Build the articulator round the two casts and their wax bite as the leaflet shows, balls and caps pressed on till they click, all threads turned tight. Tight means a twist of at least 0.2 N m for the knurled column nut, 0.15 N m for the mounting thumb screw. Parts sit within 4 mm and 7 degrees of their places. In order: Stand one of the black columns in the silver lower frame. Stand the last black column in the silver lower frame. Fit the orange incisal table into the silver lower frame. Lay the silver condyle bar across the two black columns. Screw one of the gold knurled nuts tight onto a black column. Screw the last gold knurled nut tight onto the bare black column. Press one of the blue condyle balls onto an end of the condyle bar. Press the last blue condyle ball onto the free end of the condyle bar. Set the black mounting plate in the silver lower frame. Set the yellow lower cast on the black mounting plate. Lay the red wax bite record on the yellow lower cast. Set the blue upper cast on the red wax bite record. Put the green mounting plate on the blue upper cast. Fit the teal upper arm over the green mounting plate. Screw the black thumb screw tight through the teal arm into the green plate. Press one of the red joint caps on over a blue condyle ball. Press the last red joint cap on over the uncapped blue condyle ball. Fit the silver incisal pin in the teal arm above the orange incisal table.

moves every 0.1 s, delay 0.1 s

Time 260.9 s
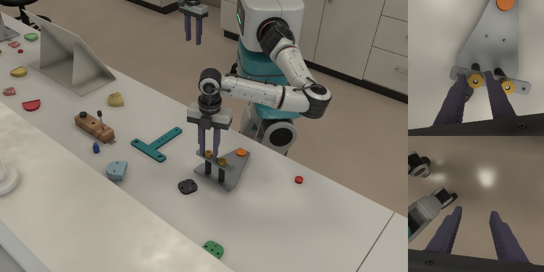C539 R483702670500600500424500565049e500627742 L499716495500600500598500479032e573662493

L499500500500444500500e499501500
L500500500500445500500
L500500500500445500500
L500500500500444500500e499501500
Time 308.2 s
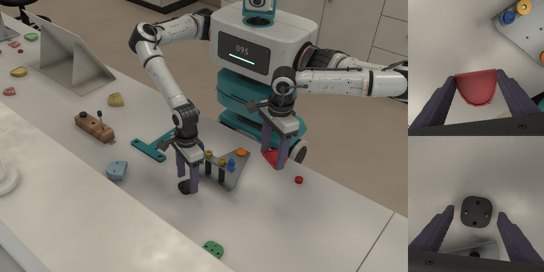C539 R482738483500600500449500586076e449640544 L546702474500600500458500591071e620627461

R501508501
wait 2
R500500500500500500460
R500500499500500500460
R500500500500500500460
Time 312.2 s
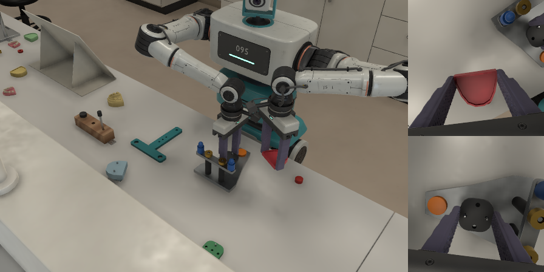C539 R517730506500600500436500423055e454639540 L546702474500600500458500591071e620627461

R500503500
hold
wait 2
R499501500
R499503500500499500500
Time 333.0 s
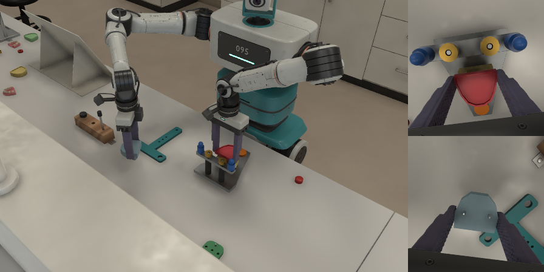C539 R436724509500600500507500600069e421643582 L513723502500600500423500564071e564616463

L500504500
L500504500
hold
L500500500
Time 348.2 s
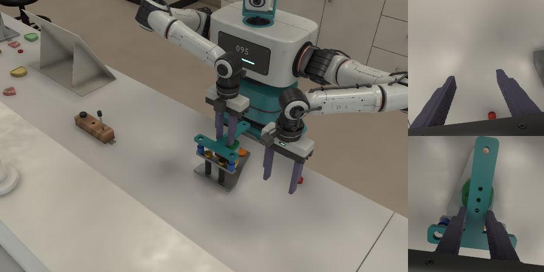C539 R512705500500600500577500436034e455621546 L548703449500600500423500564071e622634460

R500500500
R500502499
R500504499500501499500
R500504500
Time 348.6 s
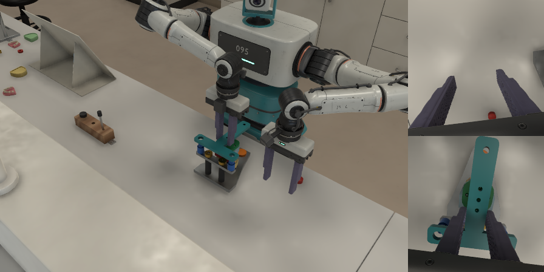C539 R512706500500600500577500436034e455621546 L548702449500600500423500564071e622634460

R500504500500500500500
R500504500
R500504500
R500504500
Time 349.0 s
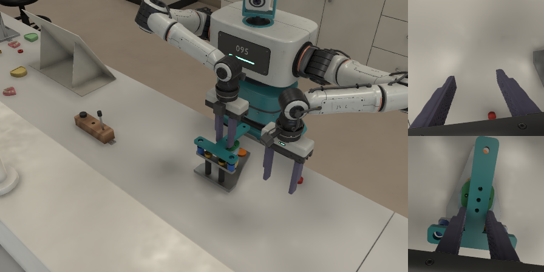C539 R512708500500600500576500436034e455622546 L548703449500600500423500564071e622634460

R500504500
R500504501
R500504501
R500504500
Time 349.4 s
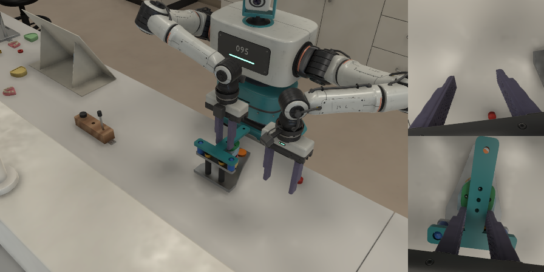C539 R512710500500600500576500436034e455623545 L548703449500600500423500564071e622634460

hold
hold
R500500500500500500514
hold
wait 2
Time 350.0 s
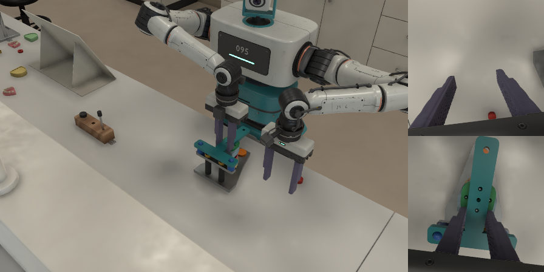C539 R512711500500600500577500436034e455623545 L548703449500600500423500564071e622634460

hold
hold
R500498500
R498486502
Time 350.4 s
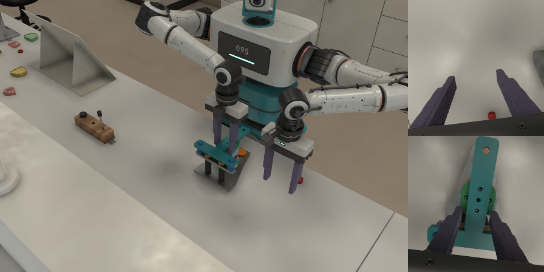C539 R512711500500600500577500436048e455623545 L548703449500600500423500564071e622634460

R493474507
R480479518
R468490528
R462497533
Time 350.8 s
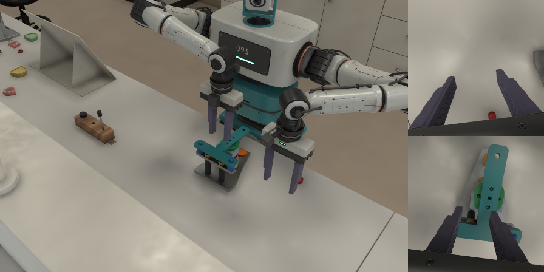C539 R506703505500600500577500436048e451619551 L548703449500600500423500564071e622634460

R461500534e468496539
R462501534
R462500534
R462501534
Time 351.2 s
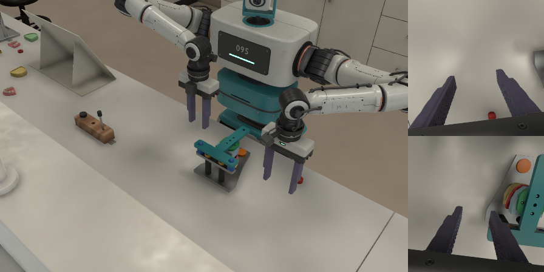C539 R489702521501600499577499436048e436618568 L548702449500600500423500564071e622634460

R462500534
R462500534
R463500533500500501500
R469500528
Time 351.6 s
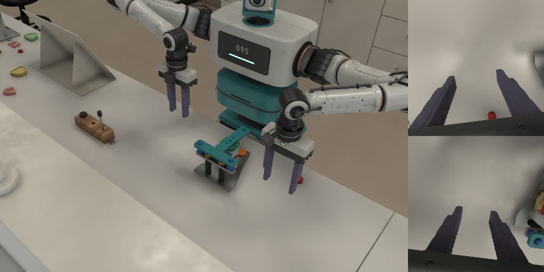C539 R472703536501600499577499436048e425622591 L548703449500600500423500564071e622634460

R476500521e496507533
R487500511
R496500503
hold
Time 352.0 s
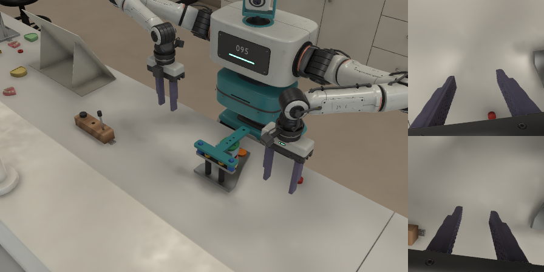C539 R464703543500600499577499436048e422626606 L548702449500600500423500564071e622634460

hold
B500500501
B498500508
B494500520
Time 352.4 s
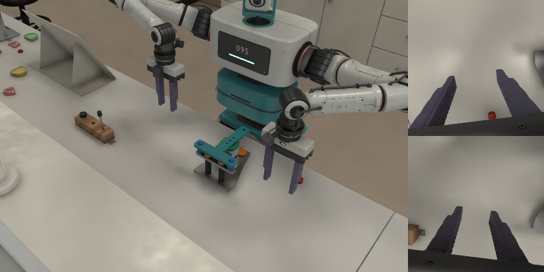C539 R464703543500600499577500436048e422626606 L548702449500600500423500564071e622634460

B490500535
B486499548
L502500500 B483499559
R501500500 B481499566
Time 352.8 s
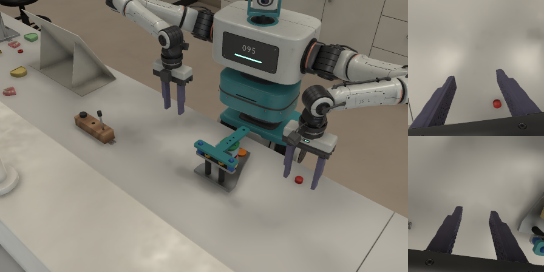C539 R471703537500600499584500446048e422626596 L566703454500600500416500554071e636634471

B480499570
B479499571
L500499501500499500500 B480499568
B482499563
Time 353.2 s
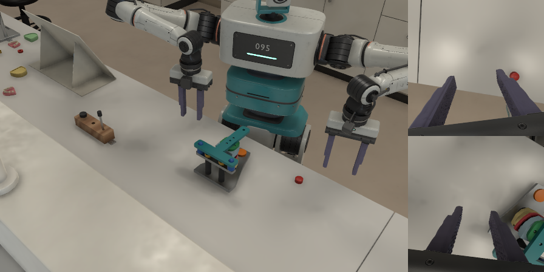C539 R487703528500600499594500465048e426626576 L598703468500600500406500534071e661634500

B484499554
L499501499 B487499543
B492499531
L499500499 B496500516
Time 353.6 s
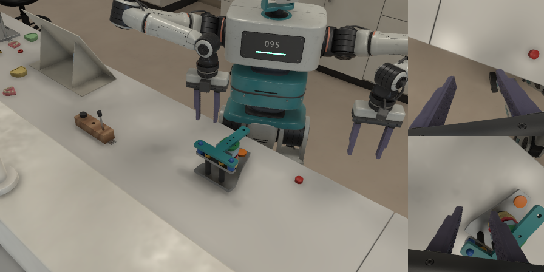C539 R498703525500600499598500479048e432626561 L616702481500600500402500520071e677634526

R498500499 L498500498
L499500499500501500500
hold
hold
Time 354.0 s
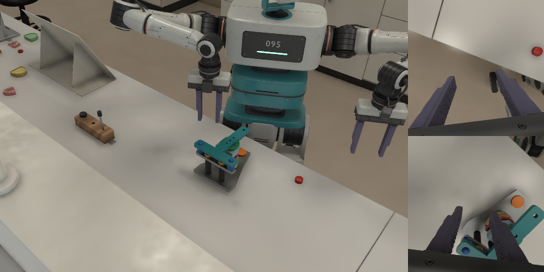C539 R499703524500600499598500482048e433626559 L619702484500600500402500518071e679634530

hold
R485499505500498500500 L488507502500504500476
R468497511500496500500 L474515505500509500500
R456496515500495500500 L464520507500512500500
R451496517500494500500 L460522507500513500500
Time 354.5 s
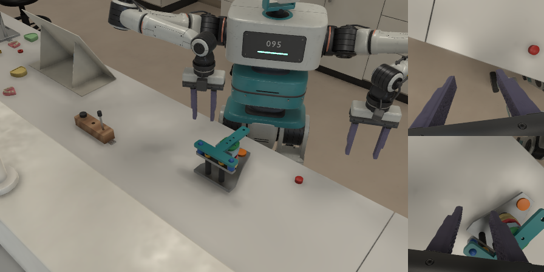C539 R493702527500600499599499485048e428629566 L614706485500600500403500524060e676633527

R450496517500494501500 L460524507500514500500e471493472
R450496517501494501500 L459524507500514500500
R450497517501493501500 L459523507500514500500
R449498517500493501500 L459524507500514501500
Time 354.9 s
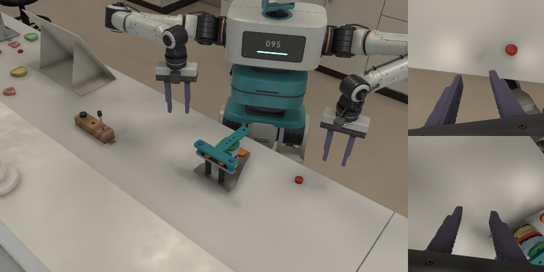C539 R474700533501600499600499492048e420642590 L598715487501600500409500542047e663630514

R449499518500494501500 L459524507500513501500
R449501518501494501500 L462524506500512501500e462506478
R449504517501494501500 L475525504500509501500
R449505516500494501500e508523526 L489524502499504501500
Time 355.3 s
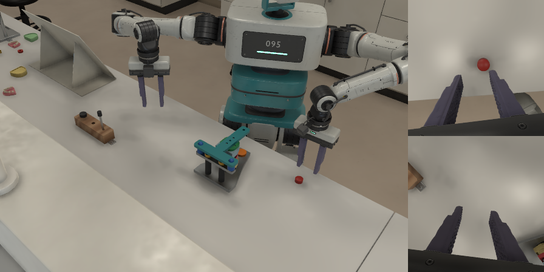C539 R449700542501600499600499504048e421656609 L578727491501600501421500562047e647633503

R450507517500494502500e509517523 L497515501
R450509517501494502500e508506522
R450511517501494501500e507497520 L500500499500500500500
R450513517500493501500e507492520 L501500500
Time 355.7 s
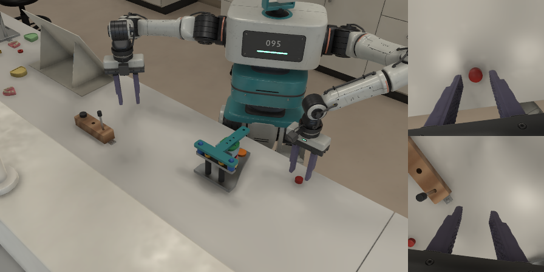C539 R427703549501600499599499513048e425663620 L575734492500600500424500565047e643636500

R450513516500493501500e505490514
R450514516500494502500e503492508
R451516515500494502500
R451516515500494501500
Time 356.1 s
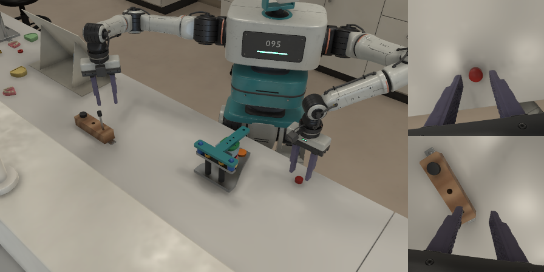C539 R405709557501600500597499523048e427660627 L575734492500600500424500565047e643636500

R451516515500494501500
R454518515500494502500
R467522510500496502500e498502495
R482524504
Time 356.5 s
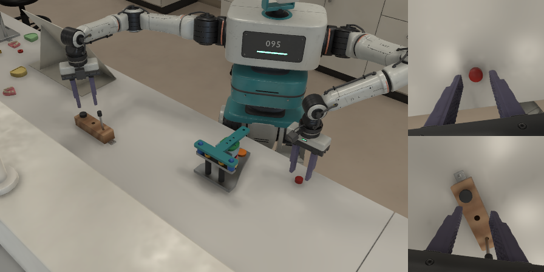C539 R385717564501600500595499532048e427658626 L575734492500600500424500565047e643636500

R492515500500499501500
hold
hold
hold
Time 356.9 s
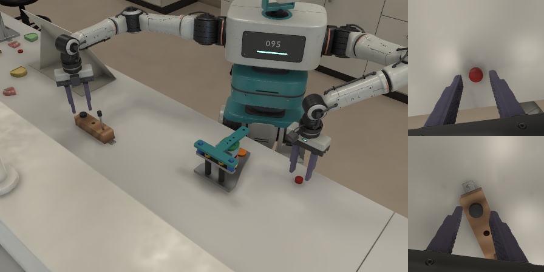C539 R380723566501600500594499533048e426658625 L575734492500600500424500565047e643636500

R499507500 L500507500
R499514501 L500514500
R500516501500500501500 L500515500
R500513500 L500512500
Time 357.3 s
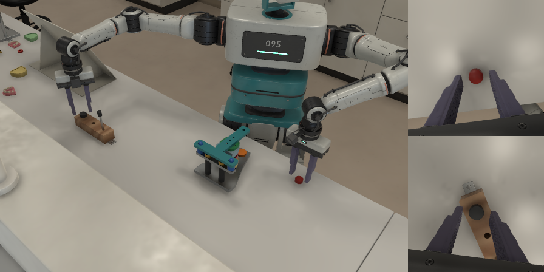C539 R380726566500600500594500533048e426658625 L575737492500600500424500565047e642637500

R500507501 L501507500
hold
hold
R500500499500500500460 L500500500500501500460
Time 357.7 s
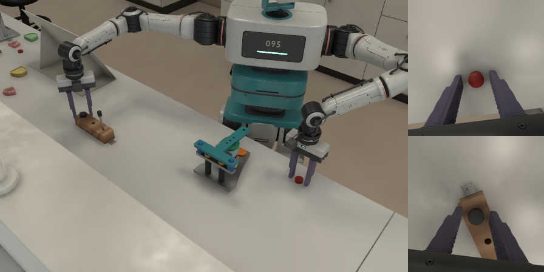C539 R380730566499600500594501533048e426658625 L575740492500600500424500565047e642639499

R500500499500500500460 L500500500500501500460
R500500500500500500460 L500500500500500500460
R500500500500500500460
R500500500500500500490 L500500500500500500470
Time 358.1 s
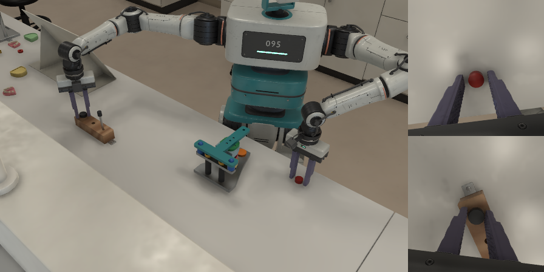C539 R380730566499600500594501533027e426658625 L575740492500600500424500565030e642639499

R500500500500500500490
R500500500500500500490
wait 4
R500484500 L500487500
R504468499500498500500 L500475500
R518468496500488500500e503503505 L500473500e503485505
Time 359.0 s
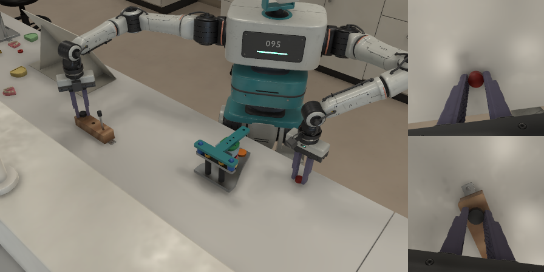C539 R380727566499600500594501533026e426658625 L575738492500600500424500565026e643638500

R534475493500476500500 L500477500e503485505
R544483490500469499500 L500486500e502492503
R550489489501466499500 L500496501
R552491489501464499500
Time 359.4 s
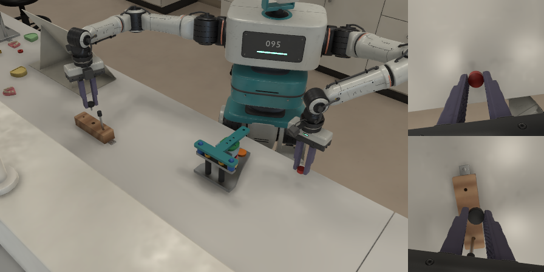C539 R393716563499600499579501561026e428660629 L575728492500600500424500565026e644633502

R552492489500463498500
R551492489500464498500e500503500
R551492488500464499500e497502493
R552492486501463499500e494499490
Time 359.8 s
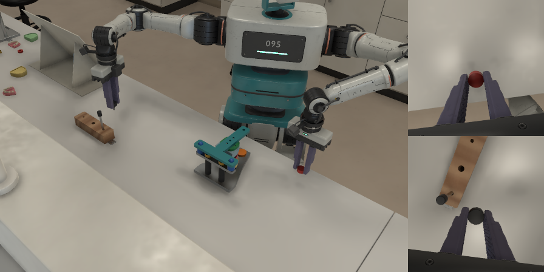C539 R415711558499600499536501593026e429660631 L575728492500600500424500565026e644633502

R552492486501463499500e491497483
R550492484500464499500
R550492483500464498500
R550492481500463498500
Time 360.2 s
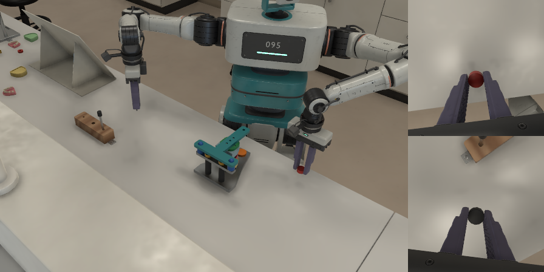C539 R437708552499600499481500598026e426659624 L575729492500600500424500565026e644634502

R550493480501463499500
R549492478501463499500
R547492477500463499500e494482446
R546493476500463499500e497479445
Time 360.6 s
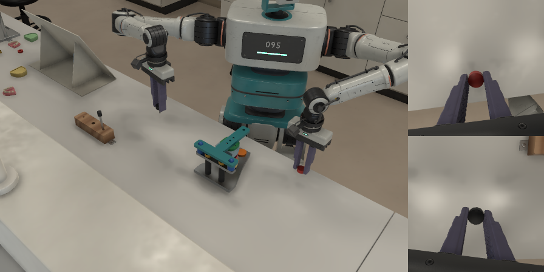C539 R459704543499600500431499572026e420653605 L575728492500600500424500565026e644633502

R546493474499464499500
R545493472499464499500
R544494471500464499500
R544494470500465499500
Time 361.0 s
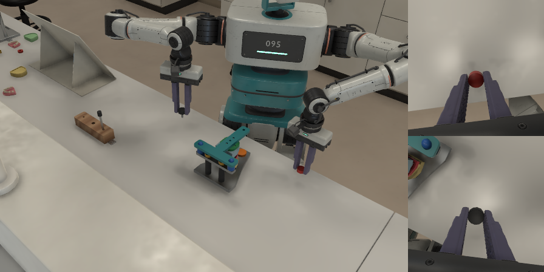C539 R479701532499600500403499523026e421644578 L575728492500600500424500565026e644633502

R543493470500465499500e525488445
R543493470499464499500e529488450
R543494470499464499500e532490454
R542494470499464500500
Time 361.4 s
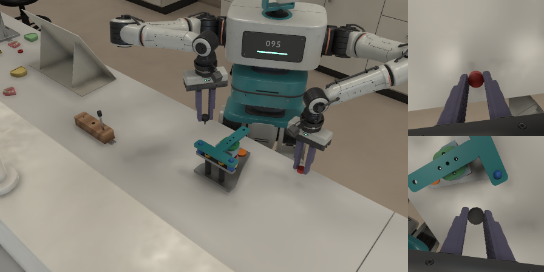C539 R499698518500600501405500468026e432638553 L575728492500600500424500565026e644633502

R540495472499466500500
R529505480499476499500
R516516488499486499500
R505515495
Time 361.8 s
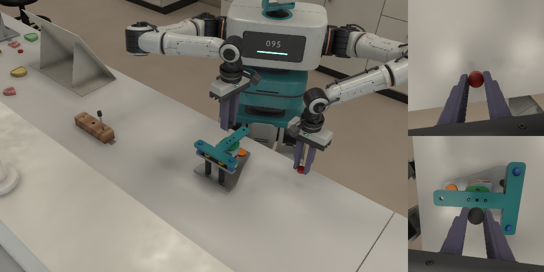C539 R515697507500600501431500428026e447637536 L575728492500600500424500565026e644633502

R501508498499499500500
R500503500
R500501500500500500500
R499500500
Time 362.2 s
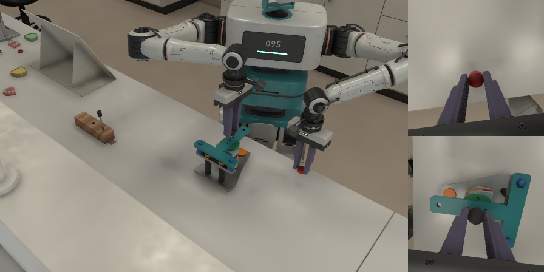C539 R517702506500600500435500424026e448640535 L575728492500600500424500565026e644633502

hold
hold
hold
R500501500
R499502500
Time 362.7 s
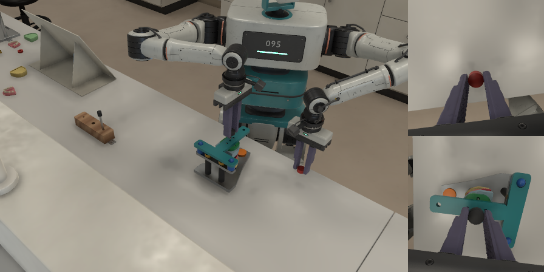C539 R517702506500600500435500424026e448640535 L575728492500600500424500565026e644633502

R499504499
R500505499
R500505500
R500505501
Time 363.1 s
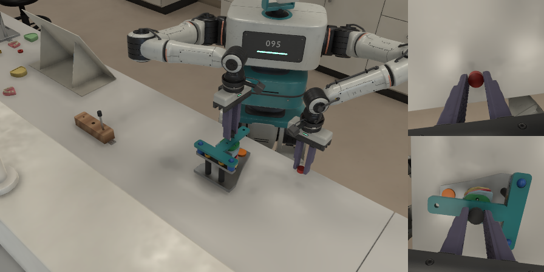C539 R517704505500600500435500424026e447641535 L575728492500600500424500565026e644633502

R500505500
R500505500
R500505500
R500505500
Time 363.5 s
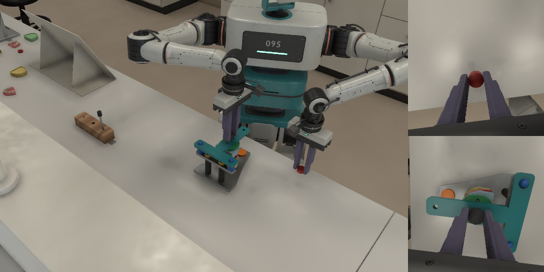C539 R517706506500600500435500424026e447642534 L575728492500600500424500565026e644633502

R500504500
hold
hold
R500502500500524500500e500496501
R500502500500549500500
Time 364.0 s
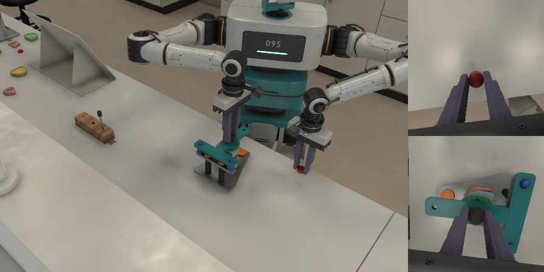C539 R517707505500600500435500424026e447642534 L575728492500600500424500565026e644633502

R500502500500558500500
R500502500500558500500e500494501
R500502500500558500500
R500502500500559500500
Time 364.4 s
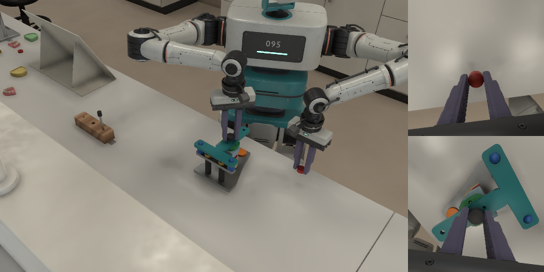C539 R517707505500600500400500494026e447640535 L575728492500600500424500565026e644633502

R500502500500559500500e501494501
R500502500500558500500
R500502500500558500500
R500502500500558500500e501493501
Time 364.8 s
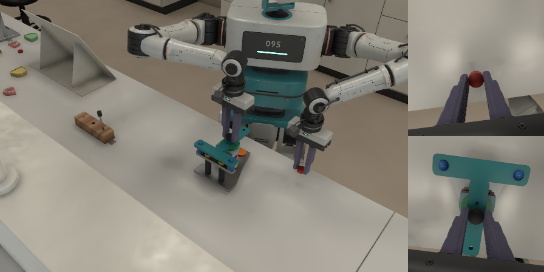C539 R517707505500600500433500574026e448637535 L575728492500600500424500565026e644633502

R500502500500559499500
R500502500500559499500
R500502500500558500500e502492501
R500502500500558500500
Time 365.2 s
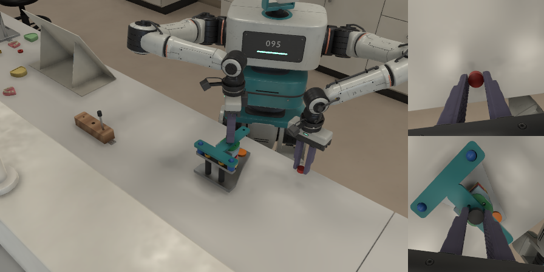C539 R517707505500600500515500599026e448635536 L575728492500600500424500565026e644633502

R500502500500559500500e502490502
R500502500500559500500
R500502500500558500500
R500502500500558499500
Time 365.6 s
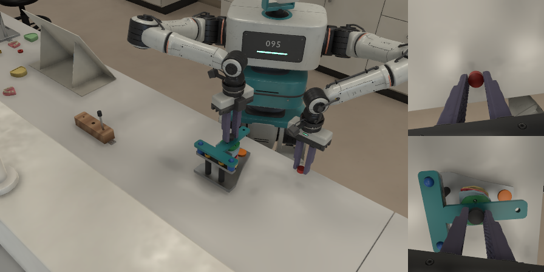C539 R517707505500600500586500551026e449630537 L575728492500600500424500565026e644633502

R500502500500559500500e502490502
R500502500500559500500
R500502500500558500500
R500502500500558500500e504490502
